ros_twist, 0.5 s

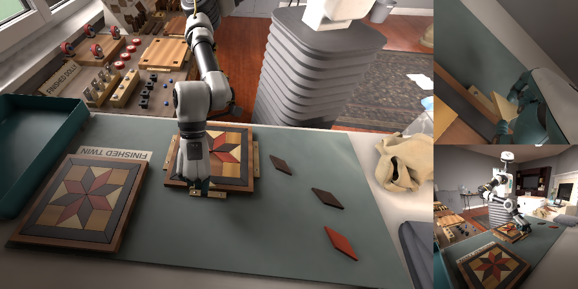R 439 -586 55, 1 0 -100, 99 -16 1, 18, tips 17 24 107, 17 69 108, 6 45 63, -10 43 56, -22 42 51. Base. Camera 704 -624 538, -61 17 -77, 25 97 1

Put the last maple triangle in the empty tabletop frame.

twist: {linear: {x: 0.001, y: 0.000, z: -0.001}, angular: {x: 0.00, y: 0.00, z: 0.00}}
gripper: {position: 0.003}
thumb: {thumb_x: 0.000, thumb_y: 0.000, thumb_z: 0.000}
index: {index_x: 0.000, index_y: 0.000, index_z: 0.000}
middle: {middle_x: 0.000, middle_y: 0.000, middle_z: 0.000}
ring: {ring_x: 0.000, ring_y: 0.000, ring_z: 0.000}
little: {little_x: 0.000, little_y: 0.000, little_z: 0.000}
cmd_vel: {linear: {x: 0.103, y: 0.177}, angular: {z: -0.307}}
